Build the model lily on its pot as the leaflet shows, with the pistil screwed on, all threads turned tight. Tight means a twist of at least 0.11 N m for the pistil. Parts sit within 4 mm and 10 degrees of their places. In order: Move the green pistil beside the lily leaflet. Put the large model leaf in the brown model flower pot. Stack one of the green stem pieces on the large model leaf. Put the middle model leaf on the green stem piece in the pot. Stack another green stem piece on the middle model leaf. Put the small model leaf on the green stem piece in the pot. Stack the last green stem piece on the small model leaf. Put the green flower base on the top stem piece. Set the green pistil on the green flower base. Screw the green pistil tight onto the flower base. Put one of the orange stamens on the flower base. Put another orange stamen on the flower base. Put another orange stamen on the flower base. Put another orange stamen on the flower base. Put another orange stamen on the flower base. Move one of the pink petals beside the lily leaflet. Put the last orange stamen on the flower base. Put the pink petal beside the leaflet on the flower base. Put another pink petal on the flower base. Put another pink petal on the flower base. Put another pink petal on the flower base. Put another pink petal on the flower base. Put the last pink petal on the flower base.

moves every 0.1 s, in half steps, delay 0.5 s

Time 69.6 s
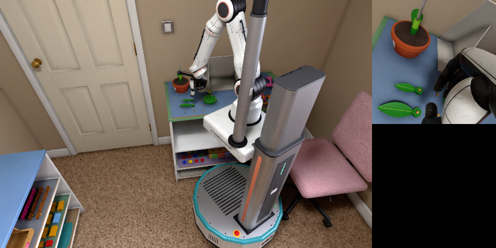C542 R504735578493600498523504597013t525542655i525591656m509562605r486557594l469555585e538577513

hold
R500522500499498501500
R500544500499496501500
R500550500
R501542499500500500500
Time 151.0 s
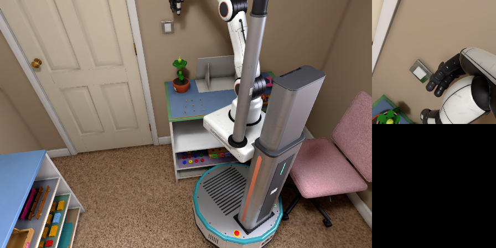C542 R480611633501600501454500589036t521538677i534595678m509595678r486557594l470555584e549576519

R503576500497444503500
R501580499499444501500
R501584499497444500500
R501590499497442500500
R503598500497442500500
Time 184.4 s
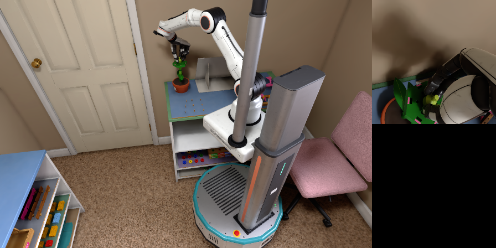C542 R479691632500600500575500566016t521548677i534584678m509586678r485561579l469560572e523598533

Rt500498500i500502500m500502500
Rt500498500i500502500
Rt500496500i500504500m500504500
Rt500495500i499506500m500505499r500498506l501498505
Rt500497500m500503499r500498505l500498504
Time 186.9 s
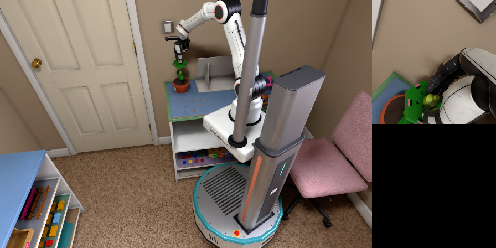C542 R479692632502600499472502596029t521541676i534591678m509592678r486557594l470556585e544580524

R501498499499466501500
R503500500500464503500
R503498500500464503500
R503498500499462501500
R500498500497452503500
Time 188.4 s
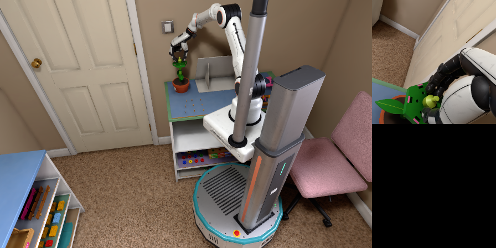C542 R480691632501600501400501495029t521541676i534591678m509592678r486557594l470556585e546598547

hold
R501498499
hold
R503498500
R503496500499500499500t500504500i500494500m500495500
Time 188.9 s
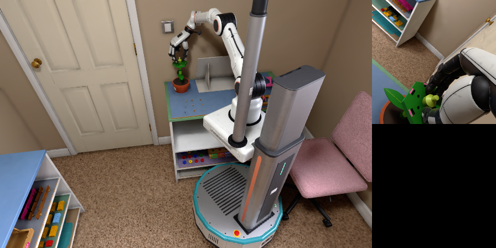C542 R480692632500600500404500471029t521541676i534591678m509592678r486557594l470556585e545605552

hold
Rt500504500i500494499m500495500
Rt500504500m499500500
Rt500499500i500499500m500499500
Rt501506498i499496499m500496498r500500499l501500499
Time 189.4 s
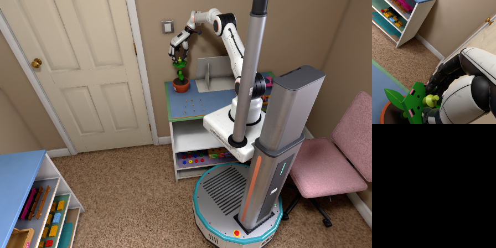C542 R480691632500600499404500471029t521541676i534591678m509592678r486557594l470556585e545605552

Rt501513496i498492498m500492497r500500496l501500496
hold
R503498497500508500500r500500496l501501496
R503498497500522500500t501512497r500500496l501501496
R503498497501542501500t501513496i499492497r500500496
R501498499501558501500t502515496m499492497r500501496l500501497
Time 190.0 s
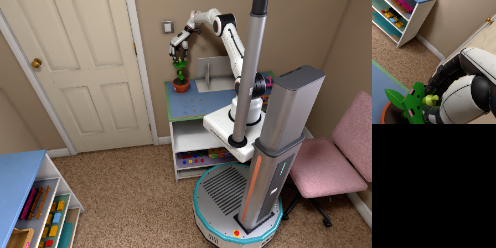C542 R480691632501600499404500471019t522546676i534585678m509587678r486557593l470556584e545606552

R501498499500570500500t502517495i499491497m499491497r499501496l500501497
R501498499501572499500t502517495i498491497r499501496l500501497
R501498496503570500500t501518495r499501496l500501497
R501498496503564500500l500501497
R503498497504558498500
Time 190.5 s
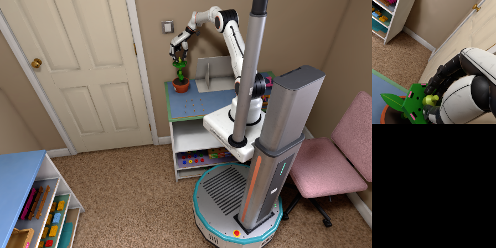C542 R480691632500600498400500499017t521546676i534584678m509586677r487557586l470557577e547596545

R503500497503550497500i498490497m500491496r500502499
R501500499501542499500
R501500499501540499500
R503500497503538497500r499502499
R503500497503536497500
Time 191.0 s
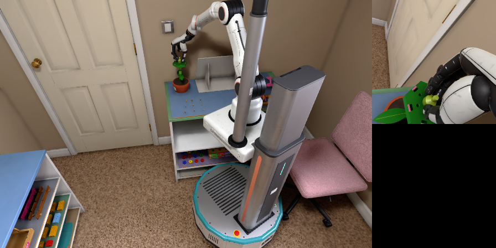C542 R480691632500600497416501554017t522547676i534584678m508586678r486558580l469559573e548585534

R501500499501534499500
R501500499501536499500
R503500497500536497500
R503500497500538497500
R501500499500540497500
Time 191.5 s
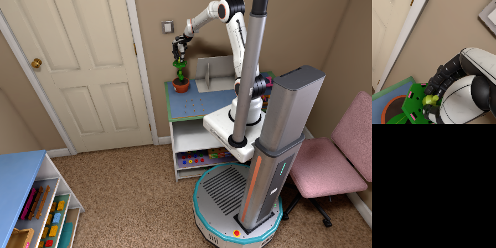C542 R480691632500600498446501584017t522547676i533584678m509586678r485561579l469559572e546580526

R501500499500542497500
R501500499500552497500
R501500499501562499500
R501500499501570496500
R501500499500572497500
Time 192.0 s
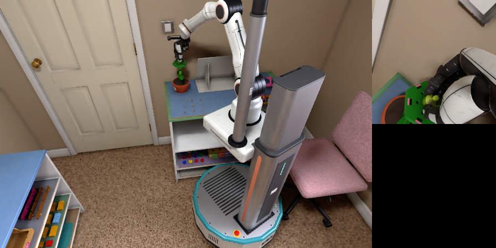C542 R480691632500600498478502598017t522547676i533584678m509586678r485561579l469559572e543580523

R501500499500572497500t500518494
R501500499498574496500
R501500499497572497500
R503500500497570497500
R504500498497560497500
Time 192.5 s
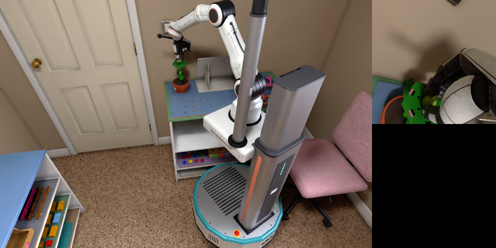C542 R480691632499600499529501596017t522547676i533584678m509586678r485561579l469559572e536583524

R501500499499544499500t500515495i499493497m500493497
R503500497497524500500t500507498i500497499m500497499
R503500497497510500500t501500500i500501500m500501500l500500501
Rt501499500i500502500m500501500l500500501
Rt500499500i499502500m500502500l501500500
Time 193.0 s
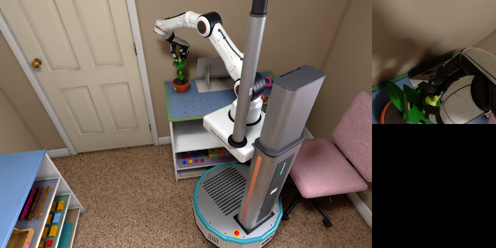C542 R480691633500600500585500552017t521546676i533584678m509585678r485561579l469559572e522602535

Rt500498500i500502500m500502500l501500500
Rt500497500i500503500m500503500
Rt500497500i500503500
Rt500499500i500504500m500502500r500499502l500499502
Rr500500505l500500504
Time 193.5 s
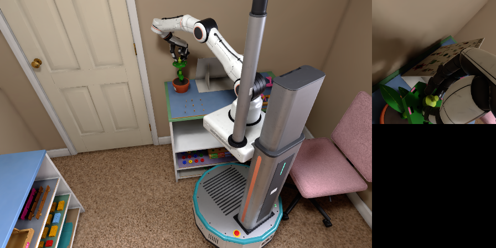C542 R480691633501600499591500542022t521544676i533586678m509588678r485561579l469559572e520606538

R501498499500498500500m500501500r500498505l501497507
R501498499500482500500r501495506l501499504
R504496498500462500500r501497506l501498506
R504494498501442501500r500498505l501499506
R503496497501430501500r500500503l501498504
R503496497501422501500r500500503l501500502
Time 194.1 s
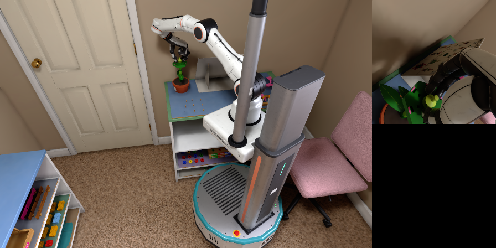C542 R480692632501600499590500543028t521541676i534591678m509591678r485560583l468559576e520607538

R503496497500418503500
R503496497500416503500r500501502l500500501
R503496497502424504500
R503496497502436504500
R504496498502440504500
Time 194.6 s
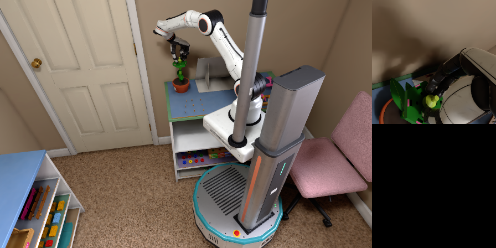C542 R480692632502600498560501580028t521541676i534591678m509591678r486556591l470555584e529590529

R504496498500446503500
R504496501500456503500
R503496500502464504500
R504498498500466503500
R503496500500466503500
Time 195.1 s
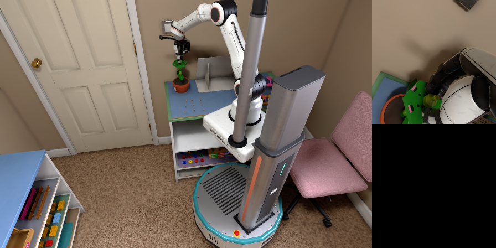C542 R480692632502600498495502600028t521541676i534591678m509591678r486557593l469555585e541581523

R501496501500466503500
R503498500500466503500
R503498500497464503500
R503498500497464503500
R503496500500464503500
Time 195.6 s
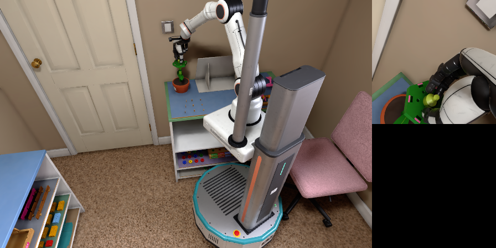C542 R480692632502600499457502590028t521541676i534591678m509591678r486557593l469555585e545580524

R503496500500464503500
R501496501500460503500
R500500500497452503500
R503498500497442503500
R503498500499438501500
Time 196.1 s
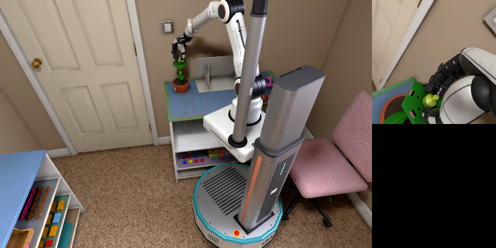C542 R480692632502600499432502573028t521541676i534591678m509591678r486557593l469555585e547581528

R503498500499440501500
R501498499497450503500
R503498500497470503500
R503498500499488501500
hold
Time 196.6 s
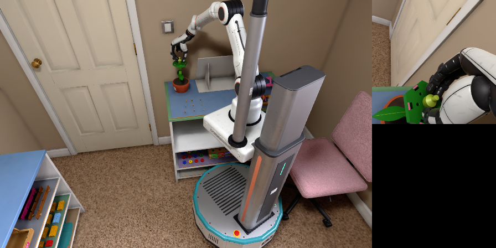C542 R480692632501600499405501533028t521541676i534591678m509591678r486557593l469555585e548588538

R500498497
hold
hold
hold
R501498496
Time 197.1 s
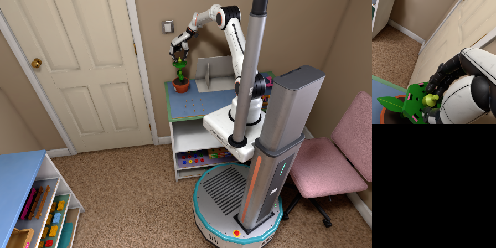C542 R481691632500600500400500502028t521541676i534591678m509591678r486557593l469555585e547595544

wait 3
R500500500
Rt501502500i500498500m500497500
R500500500t501504500i500496500m500495500
Rm500495500
Rt500503500i500496500m500495500
Rt500498500i500496500m500495500
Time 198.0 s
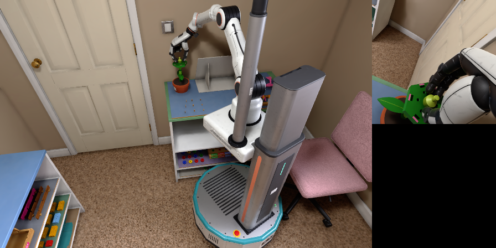C542 R480692632500600499400500502028t521541676i534591678m509591678r486557593l469555585e547595544

Ri500496500m500500499
Ri500498500m500501499
Rt501508498i499498499m500495498r500500499l501500499
Rt501514497i499495498m500492498r500500496l501501496
hold
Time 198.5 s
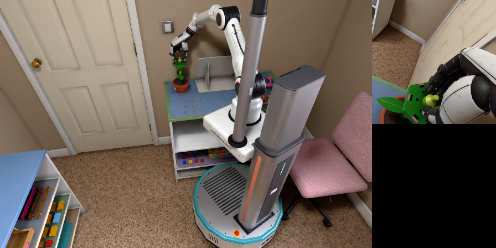C542 R480692632500600499400500502021t521544676i534586678m509586678r486557593l469555585e547595544

R503498497500502500500t501513497i499494498m500493497r500500496l501501496
R503498497500516500500r500500496l501501496
R501498499499534499500m499492497r500500496
R501498499500552500500t501514496m499491497r500501496l500501497
R503498497501566499500t501516495i499493497m499490496r499501496l500501497
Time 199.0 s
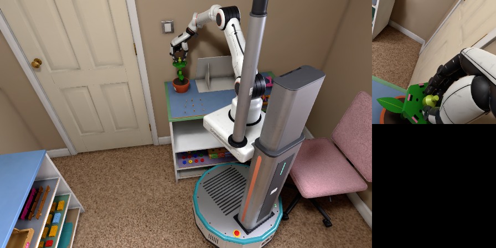C542 R480692632500600499400500502018t522545676i533584678m509585678r486557591l470556582e547595544

R503500497501564499500t501518495i499492498r499501496l500501497
R500500497503554500500m500490496l500501497
R501500496501550499500r500502498l500501497
R501502496501544499500i498492497r500502498l500501498
R500504497501538499500
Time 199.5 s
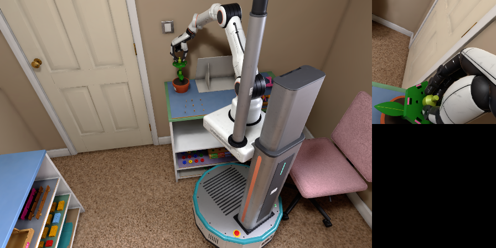C542 R480692632500600498405501532017t522546676i533584678m509585678r487557584l470558577e548587536

R501504496503536497500r499502499
R503504497503534497500
R500504497500534497500
R500504497500534497500
R501504496501532499500
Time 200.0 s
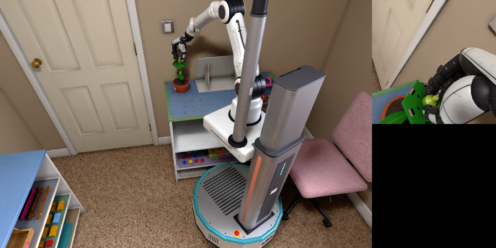C542 R480692632499600498432501573017t522546676i534584678m509585678r486559580l469559573e547581528

R501504496501532499500
R500504497499532499500
R501504499500532497500
R501504499500532497500
R500504497500530497500
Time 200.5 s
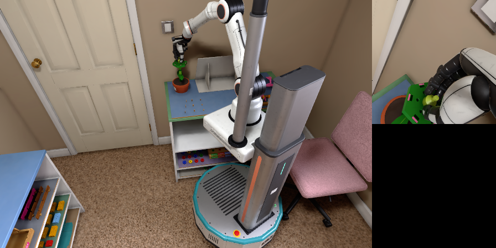C542 R480692632500600498456501590017t521546676i533584677m509584678r485561580l469560572e545580525

R501504499501530499500
R501504499501532499500
R501504499499532499500
R501504499499532499500
R501504499501532499500
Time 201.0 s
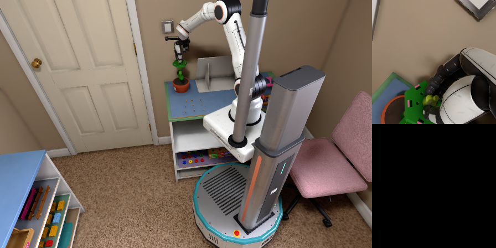C542 R480692632500600498487502599017t521546676i533584677m509584678r485561580l469560572e541581524

R500504497501532499500
R500504497499532499500
R501504499499532499500i499493498m499489495
R503504497499530499500
R503504497499532499500
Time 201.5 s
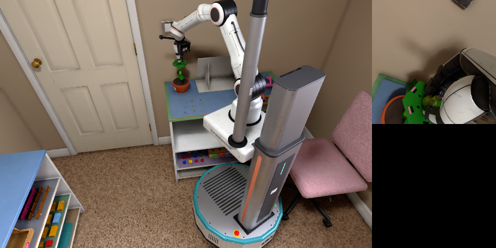C542 R480692632500600499517501599017t521546676i533584677m509585678r485561580l469560572e536583525

R501504499499532499500
R501504499499532499500t505518495
R503504497501532499500
R503504497501534499500
R501504499499530499500
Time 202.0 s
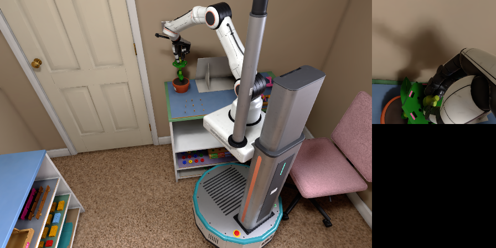C542 R480692632500600499542501591017t520546676i534583677m509585678r485561580l469560572e532587527

R501504499497524500500
R503504497499516499500t508518495i498494498m500488495
hold
hold
R503504497499508501500
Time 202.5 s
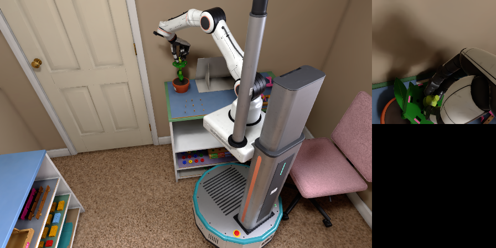C542 R479692632500600500569500573016t518546676i534583677m508585678r485561580l469560572e525595532

R503504497499514501500
R503504497500520500500t509518495
R503504497499526499500
R503504497499524499500
R501504499499518499500t510518494m499487494
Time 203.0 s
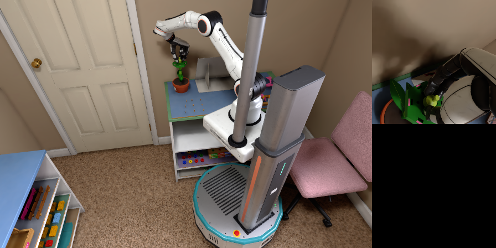C542 R480692632501600499575500566016t518546676i534583677m509585678r485561580l469560572e524597533

hold
R503504497499504501500
hold
hold
R503502497500508500500
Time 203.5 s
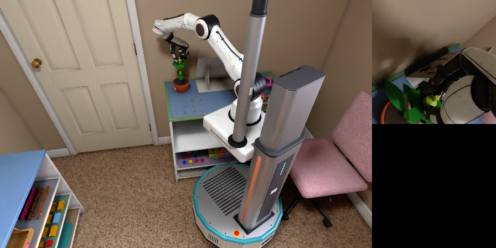C542 R480692633501600499586500552016t518546676i534583677m509586678r485561580l469560572e521603536

R503502497500516500500
R503502497499522499500t510518495
R503502497497528500500
R503502497499530501500
R504504498500530500500
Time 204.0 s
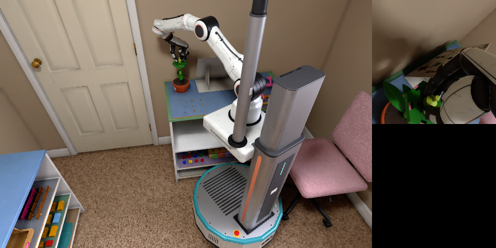C542 R480692633500600499587500550016t520546676i534583677m508585678r485561580l469560572e521604537

R503502497499530499500
R503502497499530499500
R501502496499524501500t501516495i499497499m500485494
R501502499499518501500
R501502499500510500500
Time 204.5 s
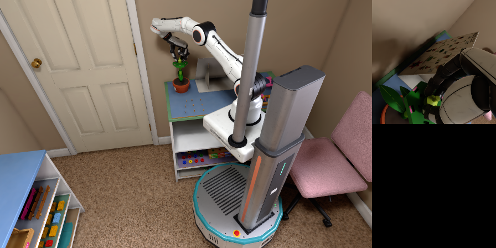C542 R480692633500600499596500529016t522547676i533582677m508586678r485561580l469560572e517615542

R501502499500504500500t499515495i500498499m499486494
hold
R504502498
hold
Rt498515495i499499500m500485493
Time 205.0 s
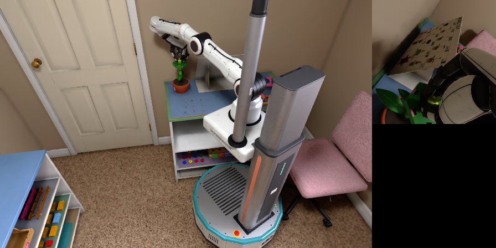C542 R480692633501600499600499509013t526548676i533580677m509586678r485561580l469560572e514628546

Rt499512497i499500500m500488495
Rt500504499i500499500m500496499
Rt500499500i501500500m500501500
Rt500499500i500501500m500501500
Rt500498500i500502500m500502500
